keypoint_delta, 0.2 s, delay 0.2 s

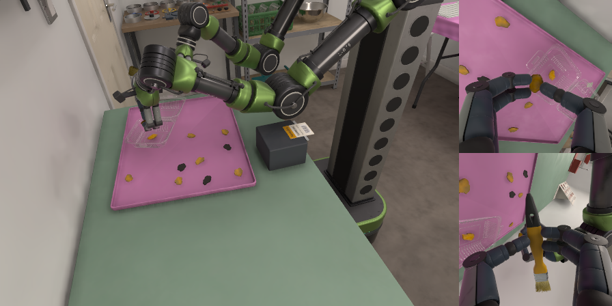R -180 391 780, -9 39 -92, 42 -82 -39, 15, tips 0 -17 129, 12 16 130, -12 16 130. L -269 454 695, -26 96 11, -50 -23 83, 11, tips 0 15 129, 12 -14 130, -12 -13 130. Base. Camera 1411, -5 64 77, 100 7 0

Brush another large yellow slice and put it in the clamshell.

R494473536486483495470506506t500511494i500490495m500491496 L443565596563516462557502482t500496497i500503499m500502499 B500500500
